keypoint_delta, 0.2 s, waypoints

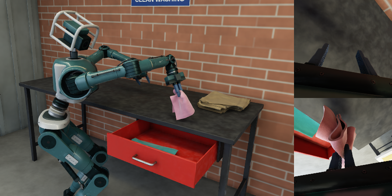R 204 409 1447, 35 88 -32, 87 -17 46, 8. L -9 467 1972, 39 79 48, 92 -30 -27, 70. Base. Camera 1377, 1 29 96, 100 -3 0

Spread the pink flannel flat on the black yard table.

R497503471518494502508495501 L500500500 B500500500
